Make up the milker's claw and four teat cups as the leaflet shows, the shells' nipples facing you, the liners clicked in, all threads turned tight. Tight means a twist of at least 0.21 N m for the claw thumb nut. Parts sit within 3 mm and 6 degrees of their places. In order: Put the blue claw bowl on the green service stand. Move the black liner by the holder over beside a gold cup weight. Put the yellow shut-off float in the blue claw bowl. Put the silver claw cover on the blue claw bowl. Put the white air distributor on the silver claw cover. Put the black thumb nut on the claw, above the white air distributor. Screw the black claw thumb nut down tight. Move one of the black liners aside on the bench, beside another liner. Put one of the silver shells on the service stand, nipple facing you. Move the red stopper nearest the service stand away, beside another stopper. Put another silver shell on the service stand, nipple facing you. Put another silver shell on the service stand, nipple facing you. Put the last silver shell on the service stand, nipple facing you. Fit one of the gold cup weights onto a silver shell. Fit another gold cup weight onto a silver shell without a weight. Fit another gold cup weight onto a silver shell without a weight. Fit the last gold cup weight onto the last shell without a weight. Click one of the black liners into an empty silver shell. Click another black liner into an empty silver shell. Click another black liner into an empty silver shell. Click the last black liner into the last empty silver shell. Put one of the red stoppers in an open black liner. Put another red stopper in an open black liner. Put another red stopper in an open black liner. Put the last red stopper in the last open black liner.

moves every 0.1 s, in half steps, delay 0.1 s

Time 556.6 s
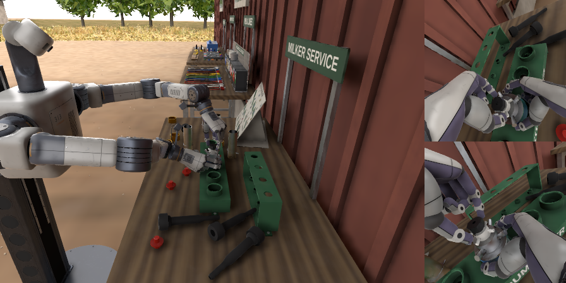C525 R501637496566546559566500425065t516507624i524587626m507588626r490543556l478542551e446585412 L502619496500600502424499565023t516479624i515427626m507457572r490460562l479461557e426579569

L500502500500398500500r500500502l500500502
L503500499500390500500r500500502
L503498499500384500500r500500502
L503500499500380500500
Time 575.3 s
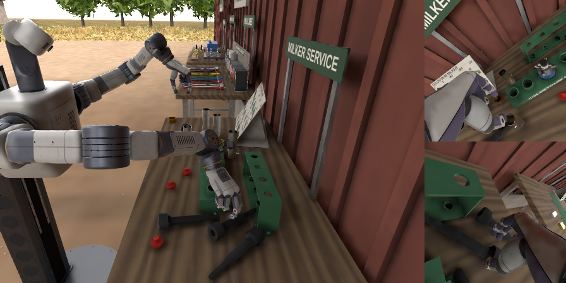C525 R512636415495600495565499424040t515519624i524575626m506575625r490540566l479539560e442563379 L467573539500600500400500499024t515480624i515426626m506457574r490459566l479461560e393565594

R501516498
hold
hold
R499512502
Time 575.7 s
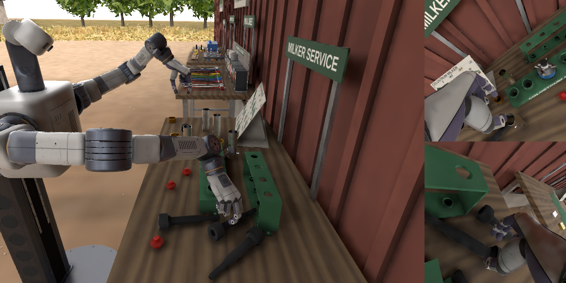C525 R512639414494600494565499424040t515519624i524575626m506575625r490540566l479539560e443565380 L467573539500600500400500499024t515480624i515426626m506457574r490459566l479461560e393564594

R498524504
R497540505
R498544504
R499540502
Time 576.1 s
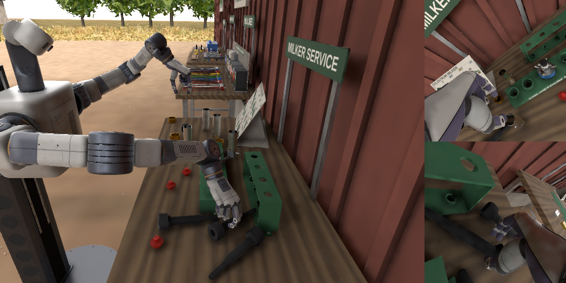C525 R512645415494600494565499424040t515519624i524575626m506575625r490540566l479539560e443567381 L467573539500600500400500499024t515480624i515426626m506457574r490459566l479461560e393564594

R500528500
R500514500
hold
R500500500
